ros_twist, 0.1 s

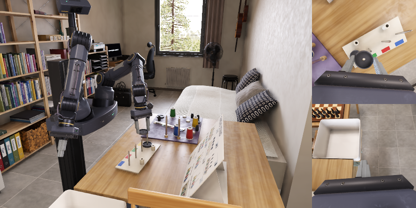R 227 -543 955, 6 -53 -85, -99 -10 0, 0. L 487 -187 946, 12 -11 -99, -63 -78 1, 56. Base. Camera 865 -1249 1465, -26 91 -31, 96 28 0

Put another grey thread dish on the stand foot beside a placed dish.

right_twist: {linear: {x: 0.000, y: -0.003, z: -0.003}, angular: {x: 0.00, y: 0.00, z: 0.00}}
right_gripper: {position: 0.000}
left_twist: {linear: {x: 0.002, y: -0.082, z: -0.024}, angular: {x: -0.01, y: -0.02, z: -0.02}}
left_gripper: {position: 0.045}
cmd_vel: {linear: {x: 0.000, y: 0.000}, angular: {z: 0.00}}
